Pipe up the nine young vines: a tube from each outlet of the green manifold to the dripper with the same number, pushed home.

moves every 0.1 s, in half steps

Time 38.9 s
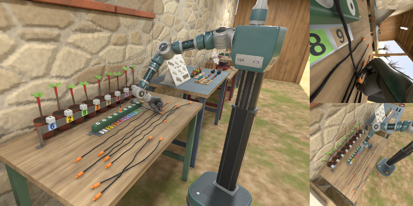C522 R514637555560577478537497593007t513531624i515562625m507543574r490540566l479539560e520532565

Rt502505500i501495500
R504492501t502505500
R504482501t502505500i501495500
R500464502501498504500t501503499i500497499
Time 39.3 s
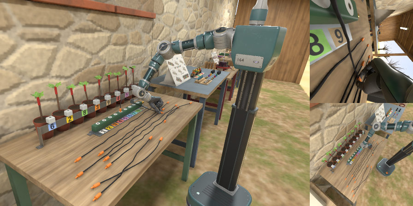C522 R515635555560577478537497593001t515535625i516560626m507543574r490540566l479539560e520531566

R496448503504498509500t501509497i501490497m500500498r500500498l500500498
R488430509506494519500t501515494i502484494m500500497r500500497
R479416515510492531500t501518493i503483493l501500497
R470406521513490544500t501518493i503482493m500500497r500500497l501501497
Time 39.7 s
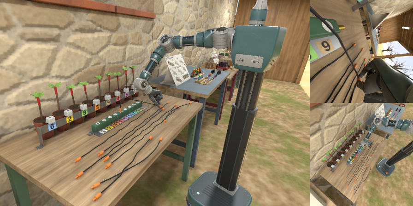C522 R512624556553583483534498594000t515536624i516558625m507543572r490540564l479539558e522520576

R463404526515486554500m500500497r500500497
R457404529517484560500m500500497l500500498
R455406530515486564500t502517494m500500497r500500497l500500498
R450416533513486565500
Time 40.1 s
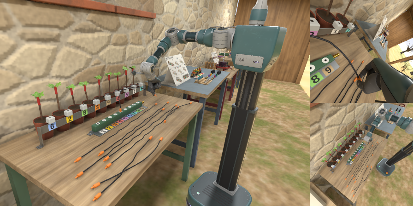C522 R501603563512599497525500597000t514536624i516558625m507543569r490540561l479539555e533510593

R445430538513484563500m500500497r500501497l500501498
R432454547513484561500
R421474553511484561500m500500497r500501498l500501498
R408496560508482560500
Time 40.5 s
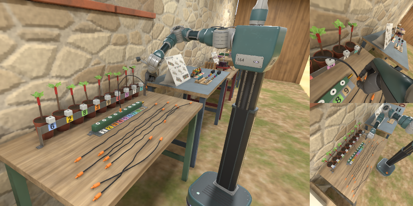C522 R485592573468594504514500599000t514536624i516558625m507544566r490541558l479540553e542507601

R403512563506480556500
R408518560504482550500m500501498r499501499l500501499
R421518553503486544500
R445514538503490532500
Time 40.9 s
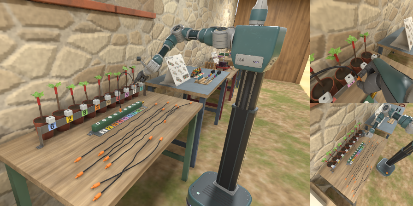C522 R464594585436576501502500600000t514536624i516558625m507544563r490542557l478542551e542506601

R465508526501492522500
R484504512
hold
hold
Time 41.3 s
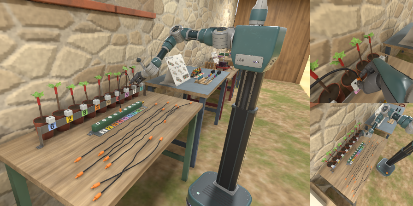C522 R459595588428570499498500600000t514536624i516558625m507545563r490542556l478542551e541507600

hold
R485508499500500502500
R471516498501500504500
R471518498501500504500
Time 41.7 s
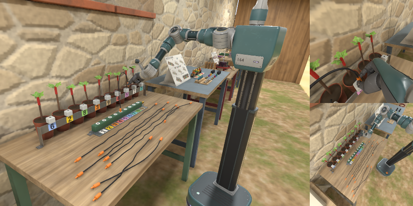C522 R455597588427569499498500600000t514536624i516558625m507545563r490542556l478542551e539508598

R481512498501500504500
R491506498
R500506498
R504506499
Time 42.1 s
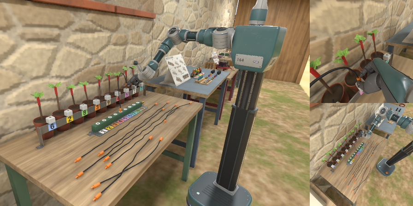C522 R453599588426568499498500600000t514536624i516558625m507545563r490542556l478542551e536510596

R504506499
R502506500
R502506500
hold
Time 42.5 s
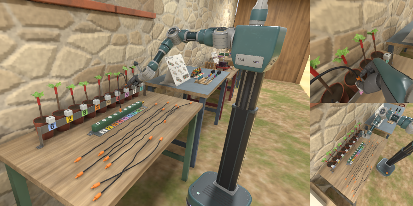C522 R453600588426567499498500600000t514536624i516558625m507545563r490542556l478542551e535510595

hold
hold
R504500499
R504496499
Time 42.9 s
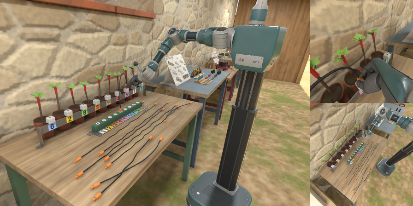C522 R453600588426567499498500600000t514536624i516558625m507545563r490542556l478542551e535510595

R504492499
R504490499
R504492499500502508500
R502496500499502515500
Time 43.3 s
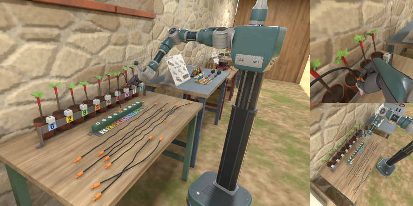C522 R453599588424565499499500600000t514536624i516558625m507545563r490542556l478542551e536510595

R502502500498500511500
R502502500
R504504499500500502500
R504504499
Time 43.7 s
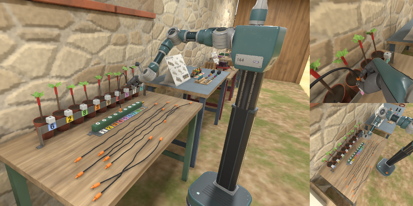C522 R453600588422562499499500600000t514536624i516558625m507545563r490542556l478542551e535511594

R502504500
R502504500
hold
hold
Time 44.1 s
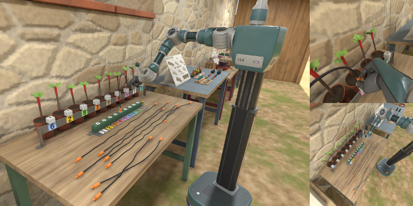C522 R453600588422562499499500600000t514536624i516558625m507545563r490542556l478542551e535511594

hold
hold
hold
R504504497t504524490i505476489r500501499
R505504495t504526489i505475488
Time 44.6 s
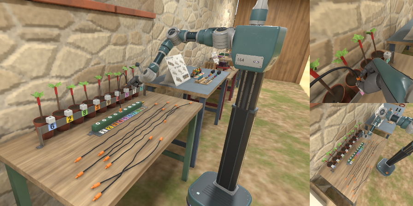C522 R453601588421562499499500600000t514536624i516558625m507545563r490542556l478542551e535511594

R505506497
R505508497i505475488
R505512497
R505514497
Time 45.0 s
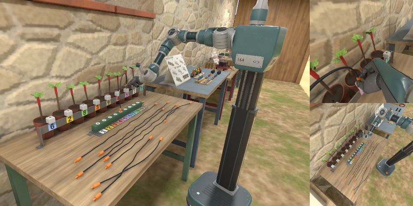C522 R453601588421562499499500600000t515536624i516557625m507545563r490543556l478542551e534511594

hold
hold
R499506496
R499500496
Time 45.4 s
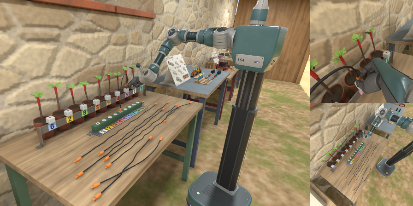C522 R453601588421561500499500600000t516536624i516557625m507545563r490543556l478542551e534511593

R499500496
R499500496t501526489
hold
hold
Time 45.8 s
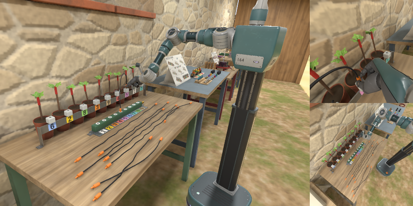C522 R453601588421562499499500600000t515536624i516557625m507545563r490543556l478542551e534511594

hold
Rt502527488i505474487
R503502495t502528487i505473486
R503504495t502529487
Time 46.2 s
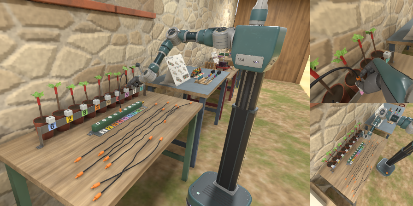C522 R453601588421562499499500600000t515536624i517557625m507545563r490543556l478542551e534511594

R503508495
R505512497
R506514499
R504514499
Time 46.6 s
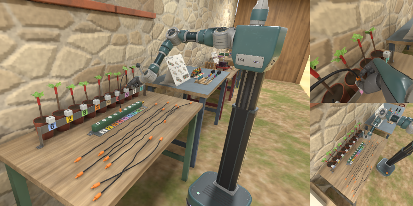C522 R453602588421561499499500600000t514536624i518557625m507545563r490543556l478542551e534511593

hold
R500506498
R498500498
hold
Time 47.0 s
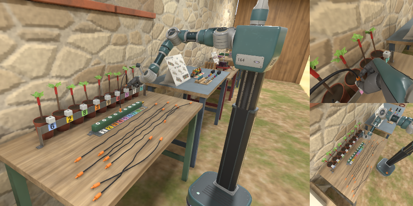C522 R453601588421561499499500600000t514536624i518556625m507545563r490543556l478542551e534511593

Rt505529487i504474487
hold
hold
hold
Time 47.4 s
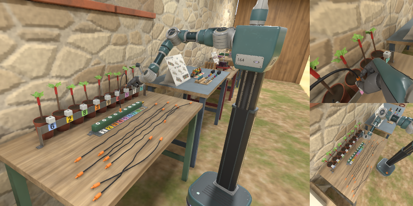C522 R453601588421562499499500600000t514536624i516557625m507545563r490543556l478542551e534511594

hold
R502502500
hold
R502506500
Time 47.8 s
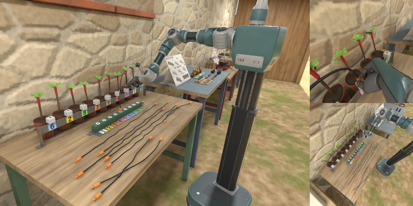C522 R453601588421562499499500600000t514536624i516556625m507545563r490543556l478542551e534511594

R504510499
R506512499
R504516499
hold
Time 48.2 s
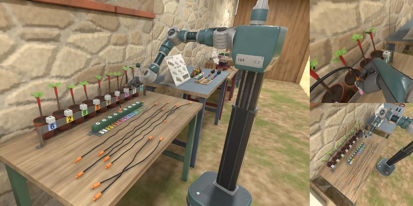C522 R453602588421561499499500600000t516536624i516556625m507545563r490543556l478542551e534511593

hold
R501504496
R499498496t500529486
hold
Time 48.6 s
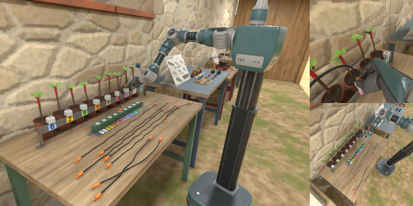C522 R453602589421562499499500600000t517536624i516557625m507545563r490543556l478542551e534511594

hold
R501500496
hold
hold
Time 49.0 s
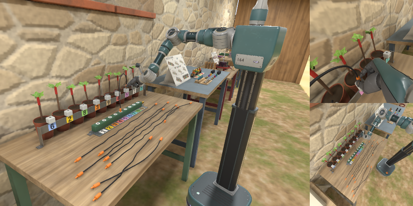C522 R453602588422562499499500600000t516536624i516557625m507545563r490543556l478542551e534511594

hold
R501500496500500498500t500522491i504479491
R501498496499500496500t500508498i501493498
R502496498499498494500t500499500i500501500
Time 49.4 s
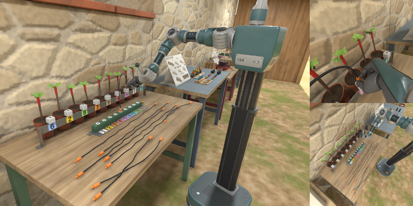C522 R453601588422563499499500600000t515536624i516557625m507545563r490543556l478542551e534511594

R500494498500498490500t501499500i500501500
R498486500502500469500t501499500i500501500
R492478502501502447500t501498500i500502500
R488472502502502430500t500495500i499504500m500500502r500499501l500499501
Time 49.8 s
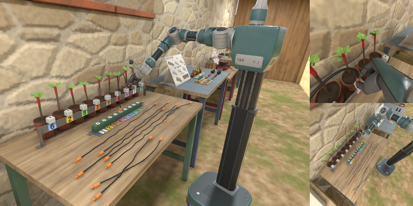C522 R452599589442582500500500600004t516533624i516560625m507545563r490543556l478542551e536509596

R486474501500500422500t500495500i499505500m500497504r500499502l500500503
R487480499500498422500i499503500m499499507r500498506l500499503
R489488498500498431500t500499500m499500504r500499504l501498506
R495492497500498453500m500500503r500497504
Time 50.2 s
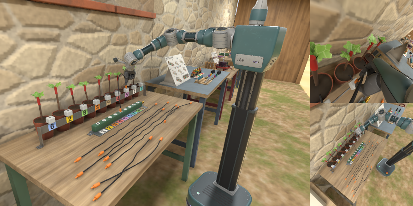C522 R451597589486599500499500600009t515529624i515564625m506543569r490541561l478540555e530512589

R502496498m500500502r500498503l500500503
Rr500499503l500500502
R507498503500500500500m500500502
Rm500500502
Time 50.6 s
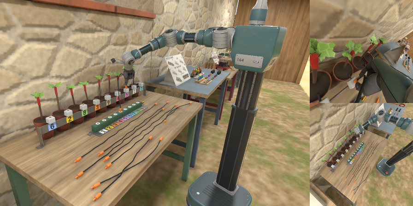C522 R451596589495600500499500600009t515529624i515564625m507543571r490539564l478539559e528513586

Rm500500502r500501501l501500501
Rm500500502r500501501
Rm500500502r500501501
Rt500505500i501495500m500501502r500500501
R502498500r500500501
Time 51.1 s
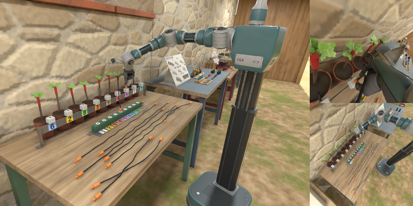C522 R451596589495600500499500600009t515529624i515564625m507542573r490540565l479540559e528513586

R500498500i501495500
Rt499505500i500495500
R502498500500500502500i500495500
Rt499504500i500495500
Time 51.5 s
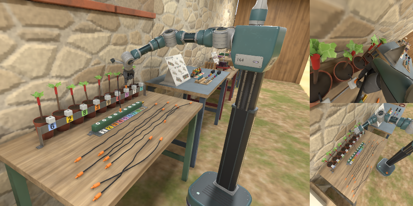C522 R451596589494600500499500600000t515536625i516557626m507543574r490540566l479540559e528513586

Rt500505500i501494500
R504500499t500505500i501494499
R504504499t500506500i501494499
R504512499t500508499
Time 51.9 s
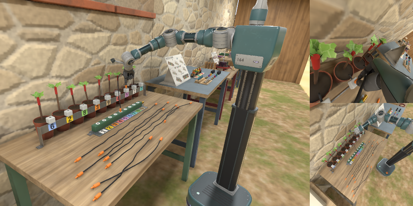C522 R451596589494600500499500600000t515538625i516554626m507543574r490540566l479540559e528513586

R504516499t500507498i501493498
Rt501511496i502488496m500500498r500501498l500500498
Rm500500497r500500497
Rm500500497l500500497
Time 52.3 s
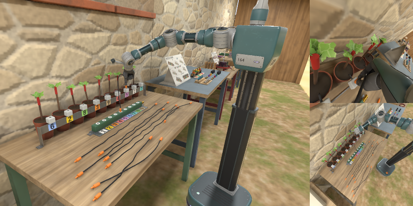C522 R451597589494600500499500600000t515538625i516554626m507543572r490540564l479540558e527513585

Rm500500497r500500497
R504512497m500500497l500500498
R505516495m500500497r500501498l500501498
R507518492r500501498
R507522492
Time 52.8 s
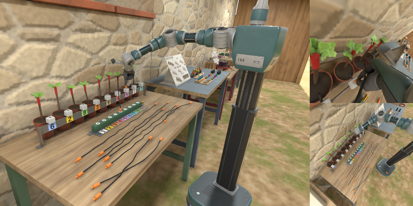C522 R451597588493600500499500600000t515538625i517553626m507544568r490541561l478540555e527514585

R507526494
R505528495
R503530495
hold
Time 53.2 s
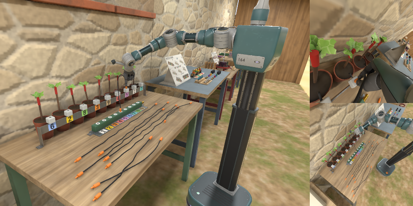C522 R451599588493600500499500600000t515538625i517554626m507544568r490541560l478541555e527514584

R503514495
R504500497
R504490499
R504492499
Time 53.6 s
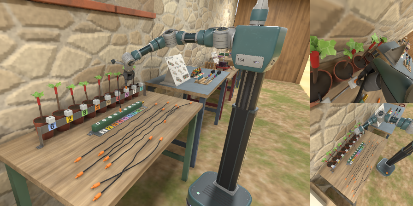C522 R451598588494600500499500600000t515538625i517554626m507544568r490541560l478541555e527514585

Rm500500499
R505494497t501513496i502488496r500501499l501500499
Rt501515495i502486495m500501498r500501498l500500498
Rt501516495i502485495m500501498
